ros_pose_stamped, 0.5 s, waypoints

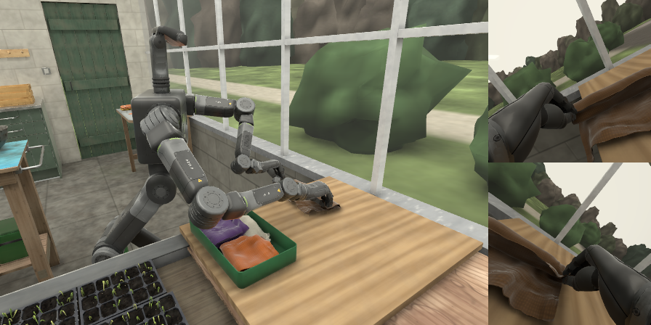R 598 -219 816, 49 19 -85, 80 29 53, 0, tips 15 40 126, 21 53 126, 4 50 127, -12 47 121, -28 49 110. L 492 15 821, 56 6 -83, -75 -39 -53, 0, tips 14 -43 124, 22 -50 126, 4 -50 126, -13 -47 121, -28 -49 109. Base. Camera 202 -1178 1379, 9 93 -36, 99 -11 -4
right_pose: {position: {x: 0.5977, y: -0.2185, z: 0.8165}, orientation: {x: 0.550, y: 0.789, z: 0.226, w: 0.154}}
right_gripper: {position: 0.0000}
right_thumb: {thumb_x: 0.0148, thumb_y: 0.0399, thumb_z: 0.1257}
right_index: {index_x: 0.0210, index_y: 0.0534, index_z: 0.1259}
right_middle: {middle_x: 0.0039, middle_y: 0.0499, middle_z: 0.1268}
right_ring: {ring_x: -0.0121, ring_y: 0.0472, ring_z: 0.1211}
right_little: {little_x: -0.0279, little_y: 0.0492, little_z: 0.1096}
left_pose: {position: {x: 0.4915, y: 0.0154, z: 0.8213}, orientation: {x: -0.802, y: 0.521, z: -0.227, w: 0.185}}
left_gripper: {position: 0.0000}
left_thumb: {thumb_x: 0.0140, thumb_y: -0.0432, thumb_z: 0.1245}
left_index: {index_x: 0.0217, index_y: -0.0502, index_z: 0.1256}
left_middle: {middle_x: 0.0036, middle_y: -0.0496, middle_z: 0.1262}
left_ring: {ring_x: -0.0126, ring_y: -0.0472, ring_z: 0.1214}
left_little: {little_x: -0.0280, little_y: -0.0492, little_z: 0.1092}
base: {forward: 0.0000, left: 0.0000, turn_left: 0.000}

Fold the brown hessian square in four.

right_pose: {position: {x: 0.5698, y: -0.2303, z: 0.8015}, orientation: {x: 0.535, y: 0.790, z: 0.250, w: 0.163}}
right_thumb: {thumb_x: 0.0159, thumb_y: 0.0549, thumb_z: 0.1209}
right_index: {index_x: 0.0203, index_y: 0.0458, index_z: 0.1231}
right_middle: {middle_x: 0.0045, middle_y: 0.0433, middle_z: 0.1235}
right_ring: {ring_x: -0.0121, ring_y: 0.0471, ring_z: 0.1212}
right_little: {little_x: -0.0278, little_y: 0.0492, little_z: 0.1096}
left_pose: {position: {x: 0.4644, y: 0.0036, z: 0.8031}, orientation: {x: -0.808, y: 0.501, z: -0.223, w: 0.216}}
left_thumb: {thumb_x: 0.0157, thumb_y: -0.0538, thumb_z: 0.1208}
left_index: {index_x: 0.0205, index_y: -0.0431, index_z: 0.1234}
left_middle: {middle_x: 0.0044, middle_y: -0.0462, middle_z: 0.1247}
left_ring: {ring_x: -0.0126, ring_y: -0.0471, ring_z: 0.1214}
